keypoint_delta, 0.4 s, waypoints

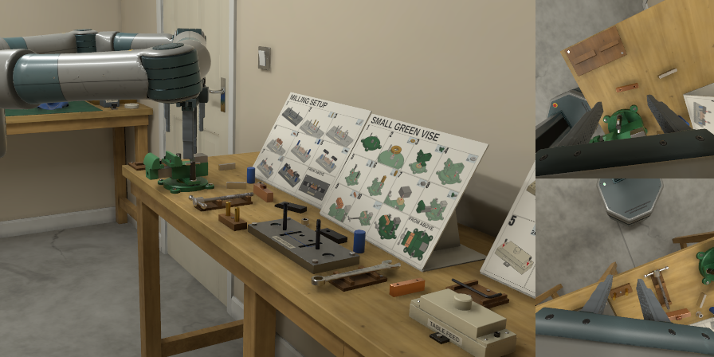R -183 348 1549, 0 100 0, 1 0 100, 52. L -258 381 2046, 0 100 -1, 97 0 26, 95. Base. Camera 535, 1 26 97, 100 -2 0

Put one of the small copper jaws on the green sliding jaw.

R500500500500500500500500500 L505602513497499511503500493 B500500500
